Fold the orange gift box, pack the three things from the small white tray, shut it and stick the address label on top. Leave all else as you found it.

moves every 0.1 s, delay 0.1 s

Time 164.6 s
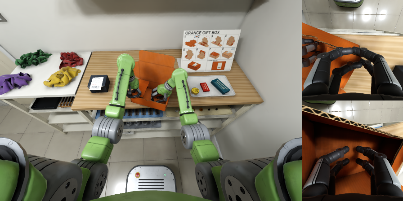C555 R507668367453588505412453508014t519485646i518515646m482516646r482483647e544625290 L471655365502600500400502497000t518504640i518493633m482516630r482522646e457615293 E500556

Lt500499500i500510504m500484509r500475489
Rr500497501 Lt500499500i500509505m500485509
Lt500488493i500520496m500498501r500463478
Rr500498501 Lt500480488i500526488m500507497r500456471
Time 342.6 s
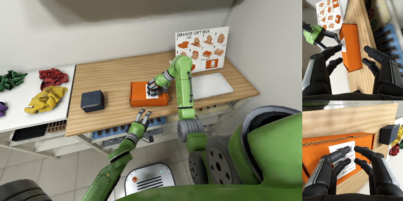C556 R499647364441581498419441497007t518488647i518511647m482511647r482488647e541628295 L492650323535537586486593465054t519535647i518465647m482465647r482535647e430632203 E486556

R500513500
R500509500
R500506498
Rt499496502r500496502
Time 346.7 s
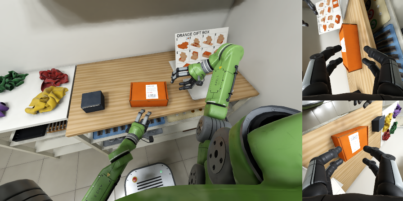C556 R534621360434574511427433512052t518466647i518534647m482535647r482465647e553605286 L491652323535537586486593465054t519535647i518465647m482465647r482535647e430634203 E486556

hold
hold
hold
hold
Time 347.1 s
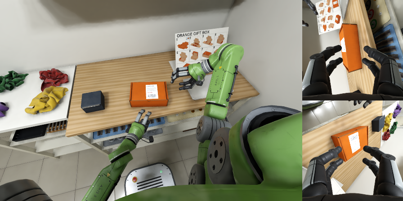C556 R534621360434574511427433512052t518466647i518534647m482535647r482465647e553605286 L491652323535537586486593465054t519535647i518465647m482465647r482535647e430634203 E486556

hold
hold
hold
hold
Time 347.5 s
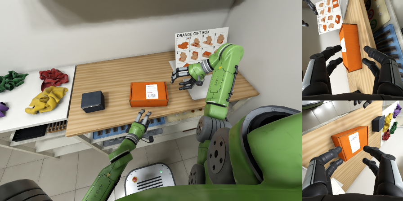C556 R534621360434574511427433512052t518466647i518534647m482535647r482465647e553605286 L491651323535537586486593465054t519535647i518465647m482465647r482535647e430634203 E486556

done
